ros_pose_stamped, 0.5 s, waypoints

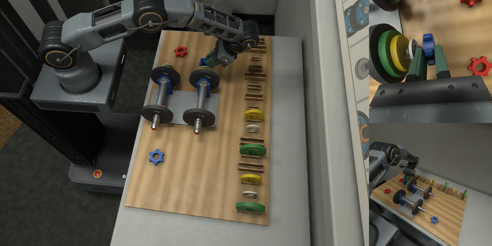R 526 138 117, -65 2 -76, 3 100 0, 18. Base. Camera 575 -585 1006, -12 45 -89, 99 12 -7
pose: {position: {x: 0.5263, y: 0.1377, z: 0.1171}, orientation: {x: -0.013, y: -0.939, z: -0.004, w: 0.345}}
gripper: {position: 0.0179}
base: {forward: 0.0000, left: 0.0000, turn_left: 0.000}

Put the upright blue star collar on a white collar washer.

pose: {position: {x: 0.5265, y: 0.1322, z: 0.1163}, orientation: {x: -0.013, y: -0.939, z: -0.004, w: 0.344}}
gripper: {position: 0.0000}
